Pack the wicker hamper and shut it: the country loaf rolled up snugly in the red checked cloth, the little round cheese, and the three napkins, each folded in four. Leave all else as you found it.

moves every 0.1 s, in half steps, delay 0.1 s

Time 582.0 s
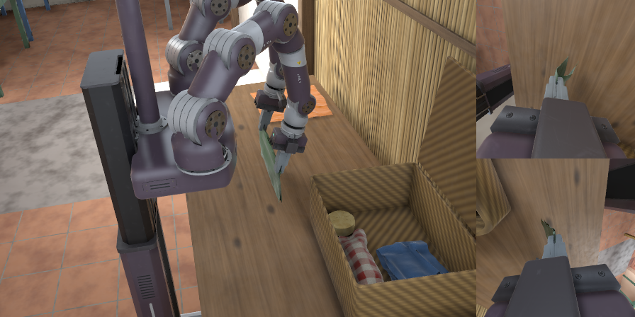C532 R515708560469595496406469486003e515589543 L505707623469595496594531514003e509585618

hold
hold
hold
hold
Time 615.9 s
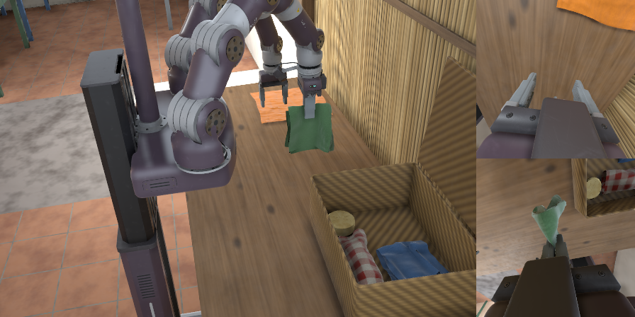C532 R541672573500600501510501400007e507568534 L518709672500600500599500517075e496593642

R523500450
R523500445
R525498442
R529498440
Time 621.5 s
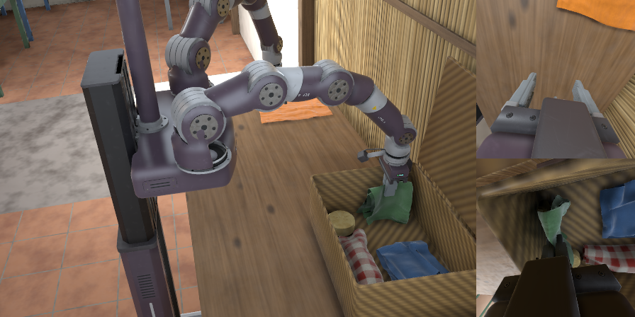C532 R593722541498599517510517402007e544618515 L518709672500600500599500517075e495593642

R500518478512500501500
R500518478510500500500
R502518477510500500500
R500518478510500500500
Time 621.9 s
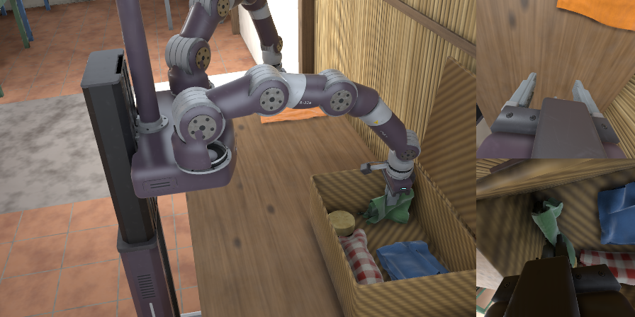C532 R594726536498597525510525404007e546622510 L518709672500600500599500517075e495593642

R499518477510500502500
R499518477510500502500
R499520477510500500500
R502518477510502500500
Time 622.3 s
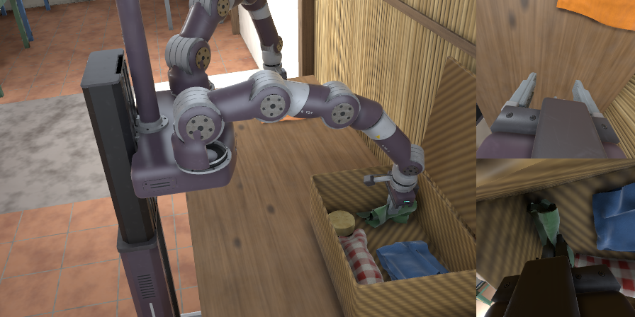C532 R594731532496595532509532406007e547627505 L518709672500600500599500517075e495593642

R500518476510502500500
R502518477510500500500
R500520478512500501500
R499520477512500501500
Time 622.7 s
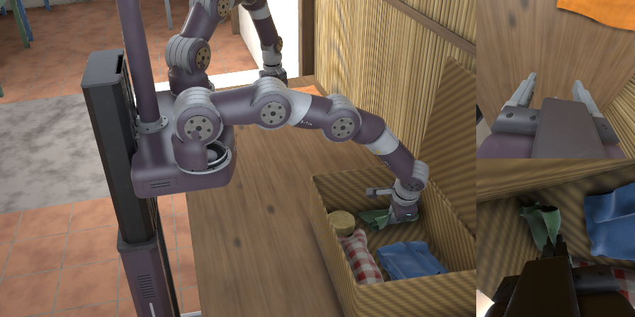C532 R594736527496592540509540409007e547636498 L518709672500600500599500517075e495593642

R499518477510500500500
R502516477507500500500
R500514478507500500500
R499516477507500500500
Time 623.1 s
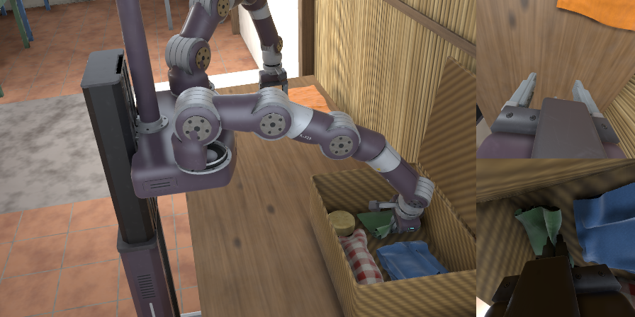C532 R595739523495589545509546411007e546642495 L518709672500600500599500517075e495593642

R499512480507500500500
R499510484
R498504492503500499500
hold
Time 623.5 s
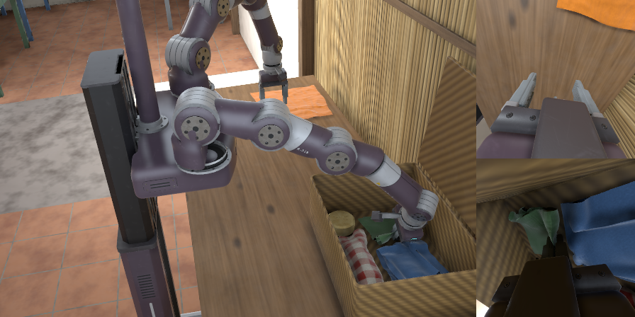C532 R595743519495587549508550414007e544649491 L518709672500600500599500517075e495593642

hold
hold
hold
R498498499498500499510
R497496498
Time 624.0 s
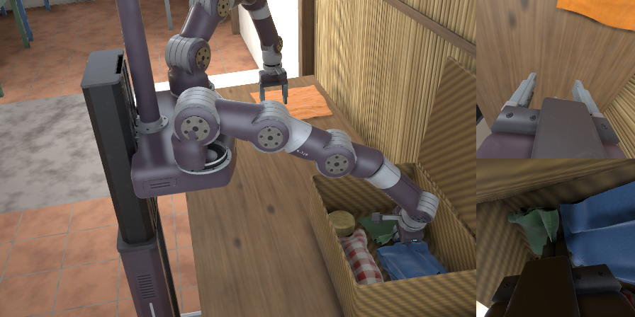C532 R595743519495587549508550414016e544649491 L518709672500600500599500517075e495593642

R497496498497500501510
R498496496497500501500
R498494496497500501503
R498494496496500499500
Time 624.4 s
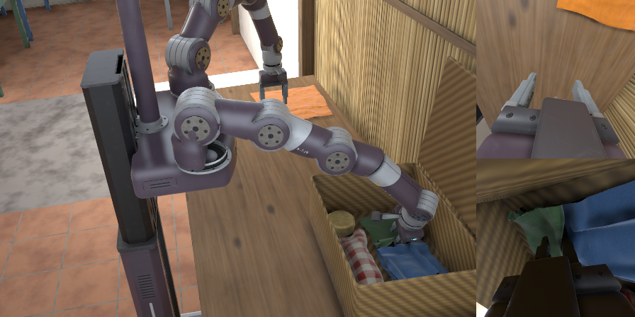C532 R595743518495588548508548413029e544648491 L518709672500600500599500517075e495593642

R499494494
R498492489496500499500
R498490482
R500488476496500499500
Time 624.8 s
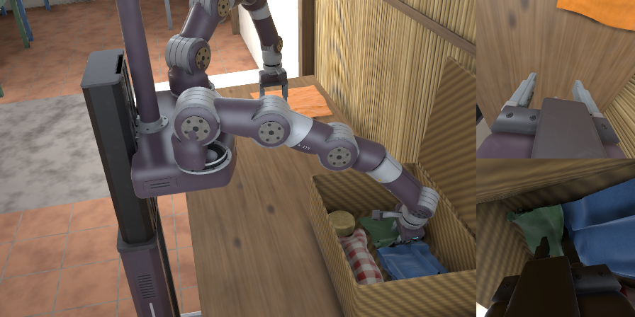C532 R596741517496589545509545411029e545645491 L518709672500600500599500517075e495593642

R499484473496500499503
R498482474493500500500
R498480479493500500500
R496476485491500499500
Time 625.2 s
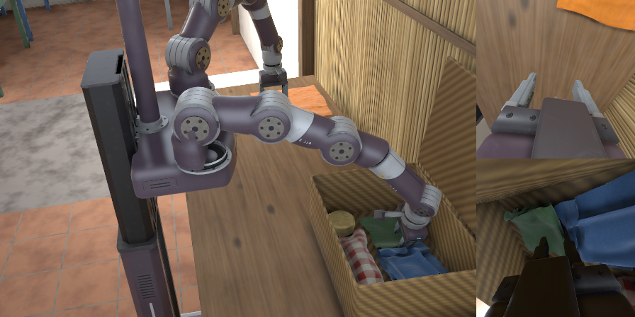C532 R596738512496591542509542410032e546641489 L518709672500600500599500517075e495593642

R492470490488500499511
R492458494484500499500e513426516 L498498499
R488446496478500500508
R486442500478500500500
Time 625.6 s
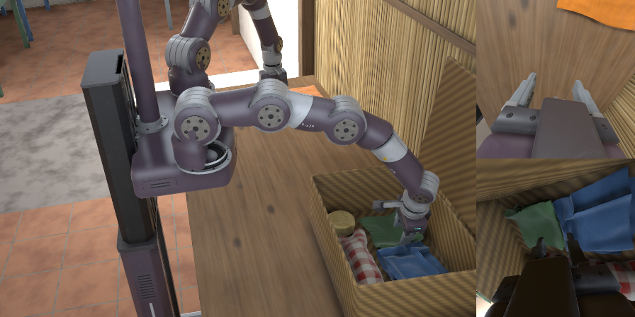C532 R595730510497595530509530405051e549623492 L518709672500600500599500517075e495593642

R485444504480500498506
R482448509483500500500
R480448515486500500506
R476450520486498500500
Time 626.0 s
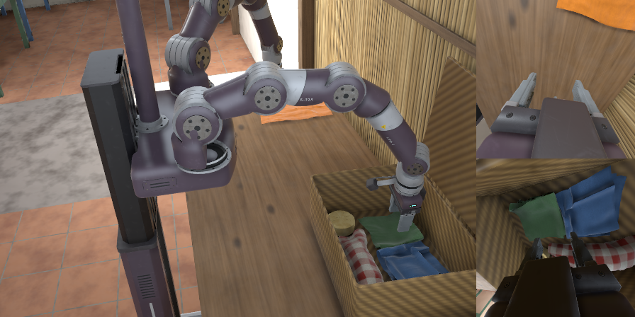C532 R591718512499598518509518402063e547608498 L518709672500600500599500517075e495593642

R475450526486500500504
R473450532487500501500
R471452536487500501504
R472456537490500500500
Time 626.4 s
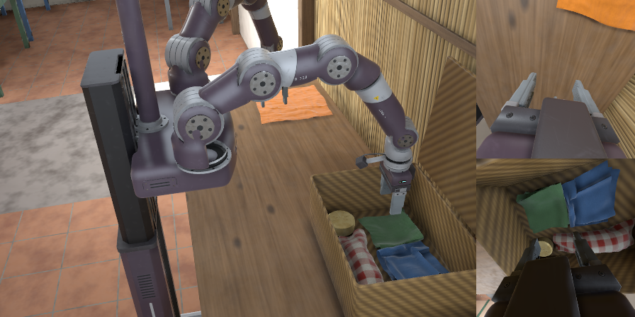C532 R587709518500600509509509401071e544599504 L518709672500600500599500517075e495593642

R475460536490500500503
R477464530493500500500
R480470525494500501500
R486480517
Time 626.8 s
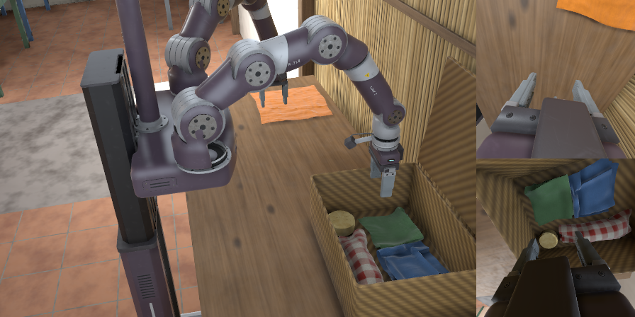C532 R581700526500600501509501400074e538589512 L518709672500600500599500517075e495593642

R492486512497500501500
R495492504
hold
hold
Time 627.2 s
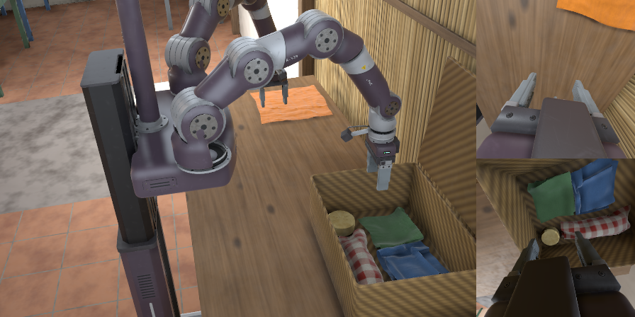C532 R580699527500600500509500400074e537588514 L518709672500600500599500517075e495593642

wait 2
R496498502500502500500 L501498496
R493498507500506500500 L504498491
R489498512500512500500 L506496485
R486498517500518500500 L509496480
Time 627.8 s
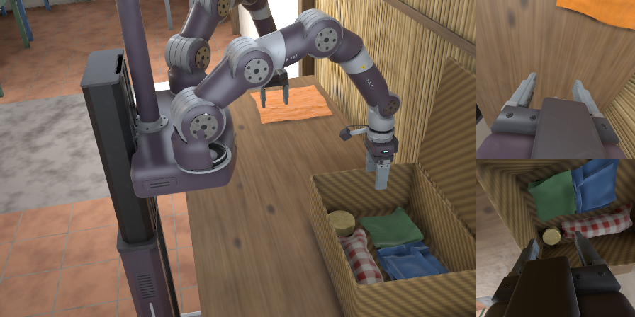C532 R579698529500600500504500400074e536587515 L519709671500600500599500517075e496592641

R481498524500524500500 L513496475
R477500530500530500500 L514496469
R474498533501532498500 L517496465500502500500
R475498536503534499500 L519496465
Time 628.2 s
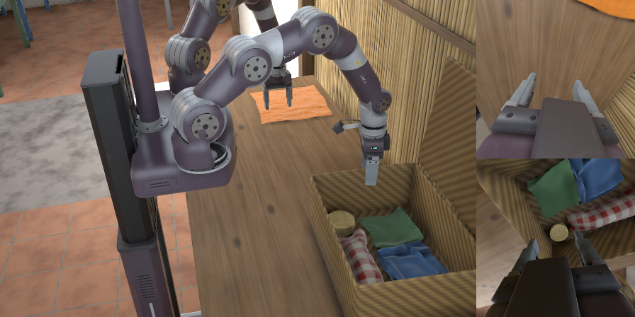C532 R575699535500600499487499401074e535587518 L522708666500600500599500517075e498592639

R472498537502538501500 L522494462
R471498538500540500500 L521494459
R473498539500538500500 L520496460
R474498538502536501500 L520496460500502500497
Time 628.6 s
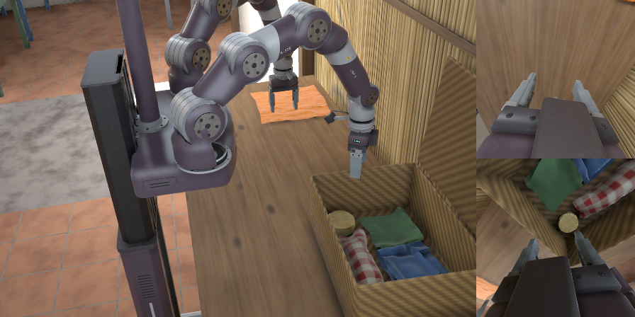C532 R570699543500600500459500409074e532586523 L527708658500600500599500516075e502590634

R474498533502534501500 L519496462
R477498530500534500500 L519496465
R479500527500532500500 L519496469
R482500526502530501497 L516496470
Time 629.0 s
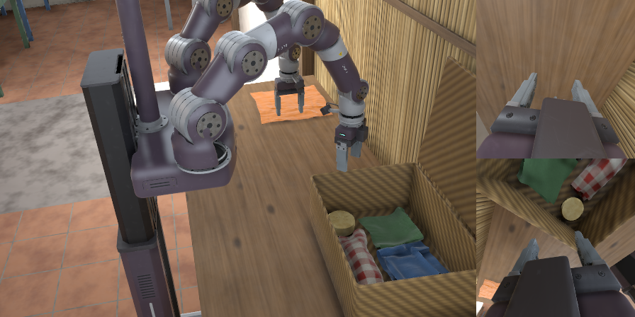C532 R564699552500600499435500424074e528586529 L532707650500600500599500516072e506589628

R482502526502532501500 L517496468
R479504527501534498500 L518494466500502500500
R479508527501536498500 L518494466
R480508525500536500500 L518496466
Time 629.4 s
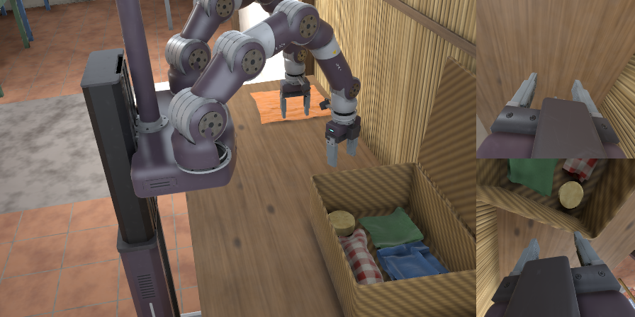C532 R561700558500600500418500443071e526587533 L537707643500600500599500515072e509588624

R480510525502536501500 L518496466
R480510525502536501500 L518496466
R481510524500534500500 L518496471
R484510520500532500500 L517496473500502500500
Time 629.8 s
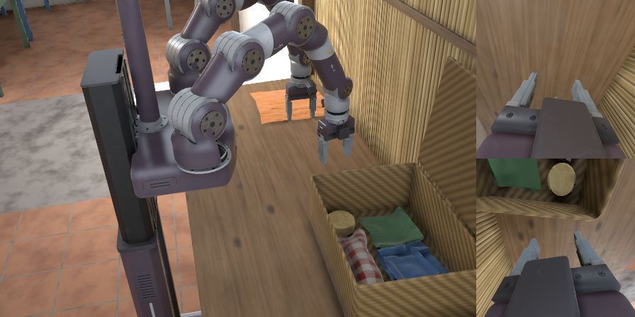C532 R557702564500600500406500467071e524589537 L541706637500600500599500515072e512588619

R486510517500528500500 L513496475
R488508514500524500500 L509496480
R492504509500516500500 L507496486
R494502505503510499500 L504498491
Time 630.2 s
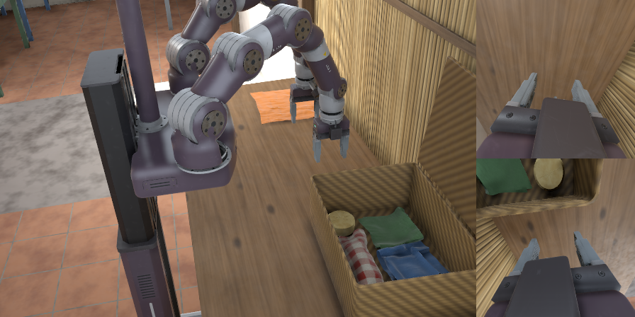C532 R555705567500600499401500484071e523591540 L544706633499600500599500514072e514588617

L502498494
hold
hold
hold
B500502500
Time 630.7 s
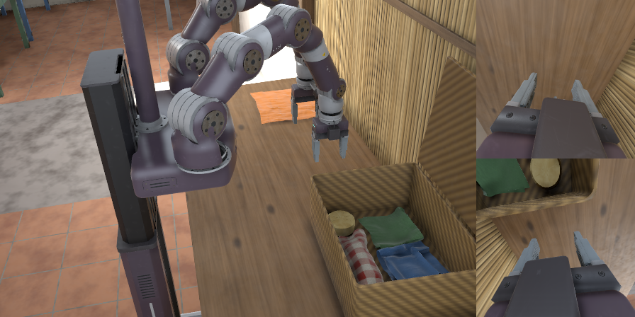C532 R554705568500600501401500486071e523591540 L544706632500600500599500514072e514588616

B500506500
B500512500
B500519500
B501526500
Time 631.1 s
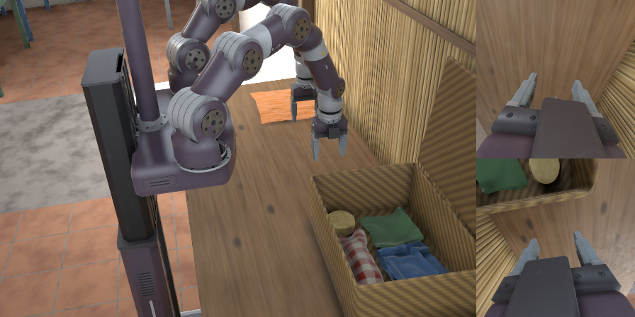C532 R554705572500600501401500486071e522591544 L544706636500600500599500514072e513588621

B501533500
B501538501
B500543501
B501549500
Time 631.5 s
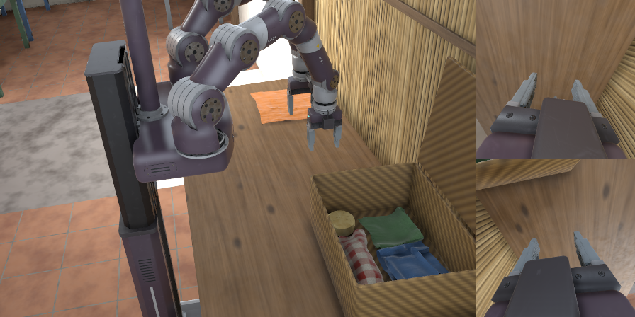C532 R552705588500600501401500486071e520591561 L542706653499600500599500514072e511588637

B501553500
B501557500
B501560501
B501563501
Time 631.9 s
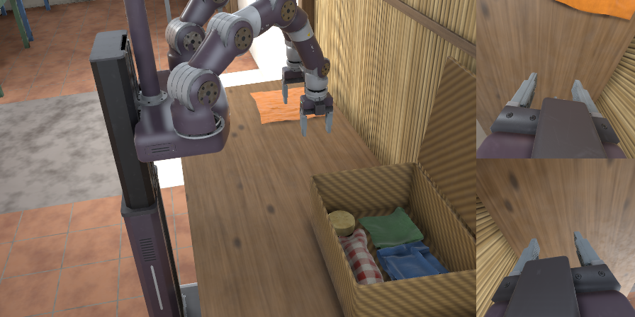C532 R549705609500600501401500486071e518591578 L539706674500600500599500514072e509588655

B501566501
B501567500
B501568500
B501568500
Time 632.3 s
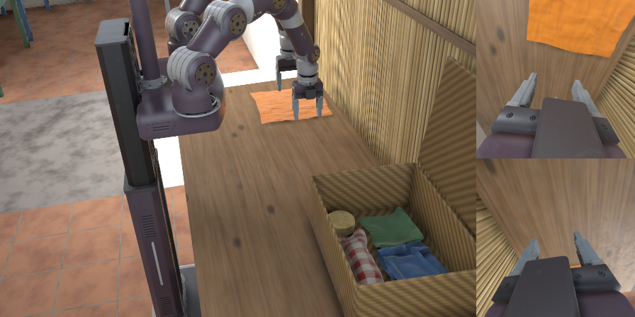C532 R544705641500600501401500486071e513591613 L534706706500600500599500514072e503588690

B501568501
B501567501
B501565501
B501562500
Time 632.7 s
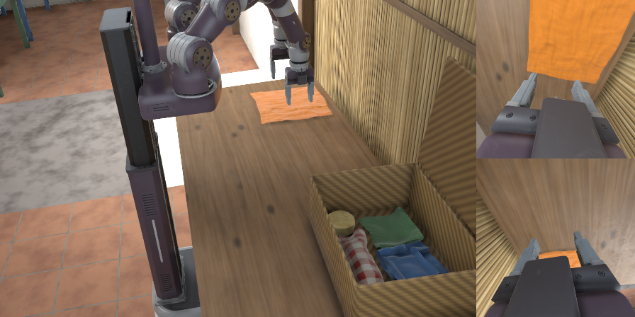C532 R540705671500600500401500486071e509591642 L529706735500600500599500514072e499588719

R498498496500500500500 B501559500
B501556500
B501551501
B501547501
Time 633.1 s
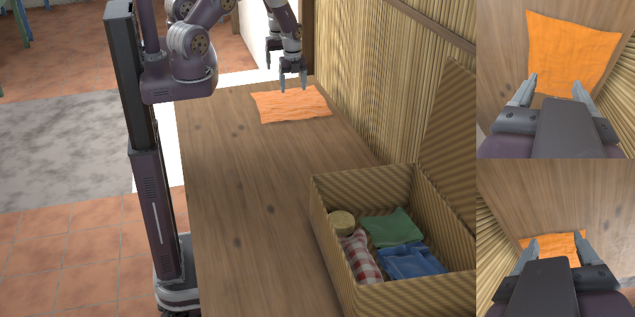C532 R536705695500600500401500486071e505591666 L526706759500600500599500515072e496588743

B501541500
B500536500
B500529500
B500523500
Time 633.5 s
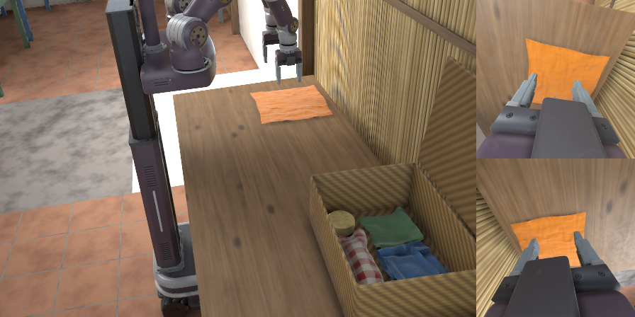C532 R534705709500600500401500486071e503591679 L524706774500600500599500515072e494588756

B501517500
B500511500
hold
hold
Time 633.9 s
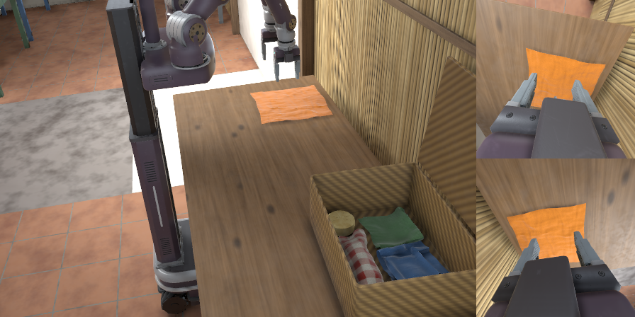C532 R533705716500600500401500486071e502591687 L523706780500600500599500515072e492588764

hold
hold
hold
hold
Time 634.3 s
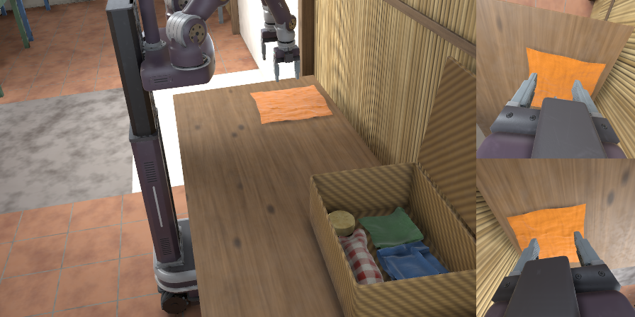C532 R533705715500600500401500486071e502591687 L523706780500600500599500515072e492588764

R501504498 L501504498
R502512497500500500497 L503510495500500500497
R506524495 L506520495
R509536497 L511532495
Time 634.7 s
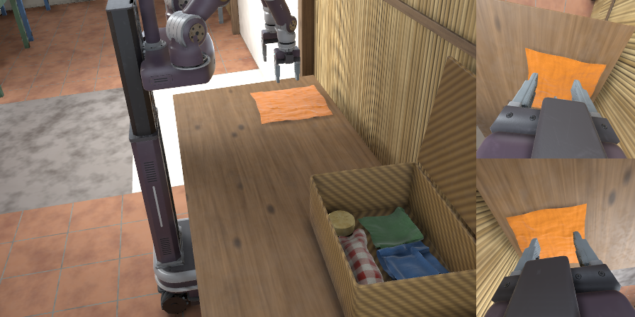C532 R534708715500600500401500486068e503594688 L524709780499600500599501515069e494591764

R512546496 L512542496
R514552497 L515548496501502498497
R514556497 L518554495
R515560496501502498496 L518558495
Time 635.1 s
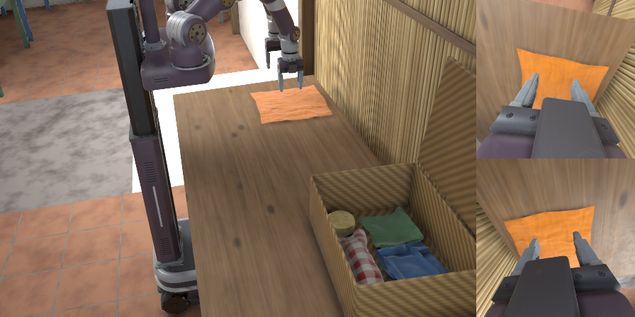C532 R537719715499600500401499486068e507604689 L528720779500600500599500514066e498601764

R515562496 L516558494
R515564496 L516558494500500500497
R513562495 L516556494
R512556496 L515552496499500497500
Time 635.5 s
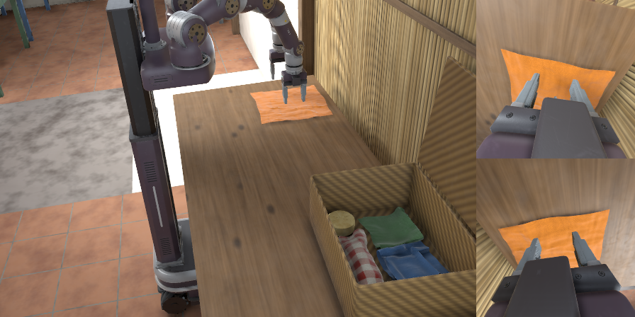C532 R540732715500600500401500486064e509615689 L531731779499600500599501514063e501611765

R509548497 L511546498
R507542497501500498497 L507538497
R501532498501500498497 L502530497
R501524498 L499524497
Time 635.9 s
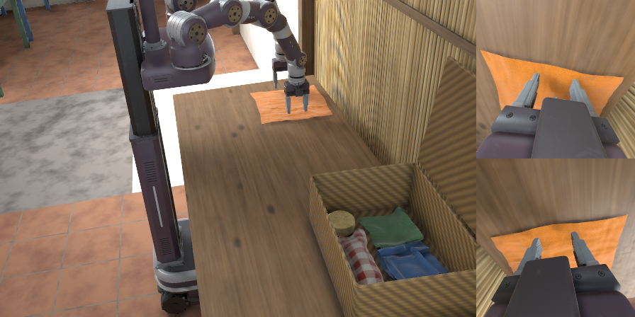C532 R542743714500600500401500486061e510629688 L534742778500600499599500514063e502624764

R499520497 L499520497
R497520498 L499518497
R498516499 L498516499
R498514499500500500500 L497514498
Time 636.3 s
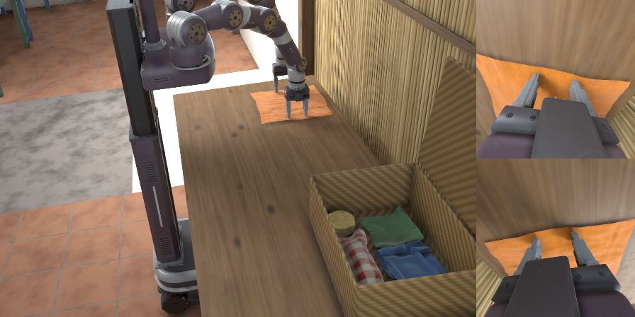C532 R543748714500600500401500486061e509634688 L534747778500600500599500514063e502629764

R498510496 L498508499
R498504499 L498504499
L497504498500500500497
L497504498500500500496
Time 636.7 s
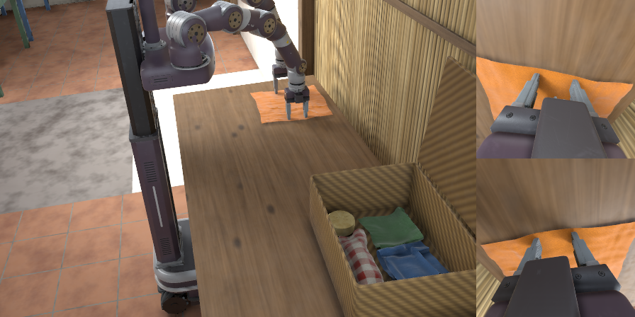C532 R542749714500600500401500486061e509636688 L534748778501600500599499514062e502630764

hold
R498502499500500500493 L497504498499500502495
hold
hold
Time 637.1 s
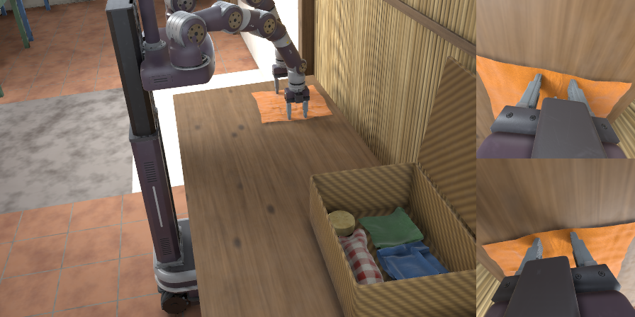C532 R542749714500600500401500486054e509636688 L534748778501600500599499514054e502630764

L497504498
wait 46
R498502499500500500492 L497504498502500501492
hold
L497504498499500502500
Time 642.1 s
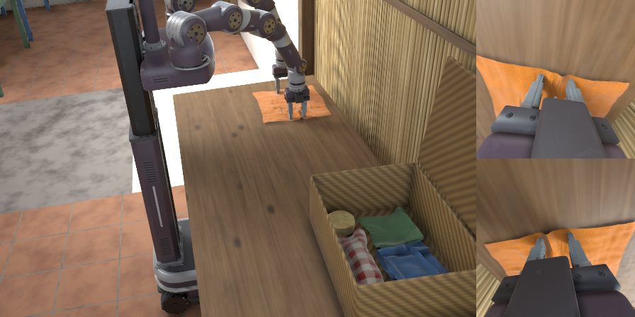C532 R543749714500600500401500486046e509636688 L534748778501600501599499514046e502630764

hold
hold
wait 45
R498502496500500500492 L497504498500500500492
hold
